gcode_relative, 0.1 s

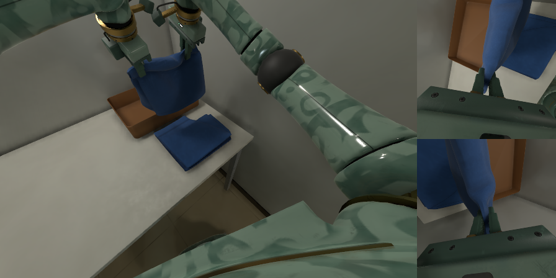R 684 -142 351, 43 6 -90, 81 42 42, 11. L 610 20 351, 45 2 -89, -81 -42 -42, 11. Base. Head -20 52. Camera 143 -30 549, 58 -21 -78, -35 -94 0

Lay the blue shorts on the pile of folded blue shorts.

T1 G91 G1 X0.0 Y0.0 Z0.0 A0.0 B0.0 C0.0 S6.8
T2 G91 G1 X0.0 Y0.0 Z0.0 A0.0 B0.0 C0.0 S6.8
M100 (base) -0.8 -0.5 -0.1
